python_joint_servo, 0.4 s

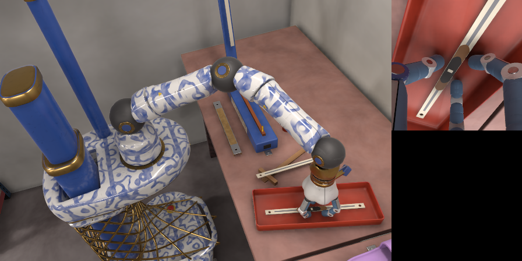R joints 14 66 -57 70 54 71 38, 490 -391 798, 0 0 -100, -31 -95 0, 36, tips 0 -27 146, 22 13 146, -22 12 146. Torso joints 459. Camera 130 -788 1662, 11 70 -71, 94 -30 -15
arm.servo_j([0.246, 1.153, -0.991, 1.224, 0.945, 1.233, 0.657])
arm.gripper.move(0.036)
arm.move_thumb(0.000, -0.027, 0.146)
arm.move_index(0.022, 0.013, 0.146)
arm.move_middle(-0.022, 0.012, 0.146)
torso.move(0.459)

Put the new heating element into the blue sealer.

arm.servo_j([0.244, 1.134, -0.999, 1.219, 0.930, 1.252, 0.664])
arm.gripper.move(0.033)
arm.move_thumb(0.000, -0.025, 0.145)
arm.move_index(0.019, 0.011, 0.145)
arm.move_middle(-0.019, 0.011, 0.145)
